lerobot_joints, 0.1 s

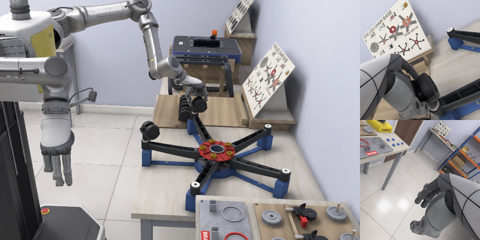R joints 102 122 -104 124 -114 90 -79, 365 -579 1093, 0 0 -100, 17 -99 0, 38, tips 14 24 134, 26 77 136, 7 78 135, -11 44 71. L joints 91 52 -120 107 32 -61 126, 717 218 936, 15 5 -99, -93 -33 -15, 29, tips 14 -21 134, 18 -83 135, 7 -49 68, -11 -46 61. Torso joints 762. Base. Camera 640 -1289 1620, 0 89 -46, 100 2 4
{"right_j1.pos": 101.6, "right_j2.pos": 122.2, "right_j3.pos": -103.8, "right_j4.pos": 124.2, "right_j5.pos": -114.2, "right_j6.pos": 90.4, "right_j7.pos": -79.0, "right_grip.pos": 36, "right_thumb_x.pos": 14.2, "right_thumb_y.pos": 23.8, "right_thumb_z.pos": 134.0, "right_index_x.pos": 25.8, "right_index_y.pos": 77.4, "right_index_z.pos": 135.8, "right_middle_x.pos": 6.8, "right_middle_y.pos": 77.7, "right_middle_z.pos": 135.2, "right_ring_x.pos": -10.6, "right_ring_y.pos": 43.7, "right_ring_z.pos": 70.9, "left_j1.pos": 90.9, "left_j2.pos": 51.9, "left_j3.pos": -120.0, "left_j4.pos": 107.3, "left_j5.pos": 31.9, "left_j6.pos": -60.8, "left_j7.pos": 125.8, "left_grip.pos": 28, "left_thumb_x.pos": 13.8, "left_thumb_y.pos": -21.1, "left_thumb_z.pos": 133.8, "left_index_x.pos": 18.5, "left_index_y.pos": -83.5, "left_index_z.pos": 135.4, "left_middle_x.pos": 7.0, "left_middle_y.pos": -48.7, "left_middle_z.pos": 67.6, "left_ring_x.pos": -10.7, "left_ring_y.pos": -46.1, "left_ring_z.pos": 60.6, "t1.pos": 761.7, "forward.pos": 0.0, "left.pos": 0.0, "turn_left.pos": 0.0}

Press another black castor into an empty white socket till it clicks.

{"right_j1.pos": 101.5, "right_j2.pos": 122.2, "right_j3.pos": -103.8, "right_j4.pos": 124.3, "right_j5.pos": -114.3, "right_j6.pos": 90.2, "right_j7.pos": -79.0, "right_grip.pos": 36, "right_thumb_x.pos": 14.0, "right_thumb_y.pos": 23.5, "right_thumb_z.pos": 133.9, "right_index_x.pos": 25.8, "right_index_y.pos": 77.4, "right_index_z.pos": 135.8, "right_middle_x.pos": 6.8, "right_middle_y.pos": 77.8, "right_middle_z.pos": 135.2, "right_ring_x.pos": -10.6, "right_ring_y.pos": 43.7, "right_ring_z.pos": 70.9, "left_j1.pos": 90.8, "left_j2.pos": 51.9, "left_j3.pos": -119.9, "left_j4.pos": 107.4, "left_j5.pos": 31.9, "left_j6.pos": -60.9, "left_j7.pos": 125.8, "left_grip.pos": 15, "left_thumb_x.pos": 13.7, "left_thumb_y.pos": -20.0, "left_thumb_z.pos": 133.8, "left_index_x.pos": 18.5, "left_index_y.pos": -84.5, "left_index_z.pos": 135.4, "left_middle_x.pos": 7.0, "left_middle_y.pos": -48.0, "left_middle_z.pos": 67.7, "left_ring_x.pos": -10.7, "left_ring_y.pos": -45.7, "left_ring_z.pos": 60.5, "t1.pos": 762.2, "forward.pos": -0.1, "left.pos": 0.0, "turn_left.pos": 0.0}
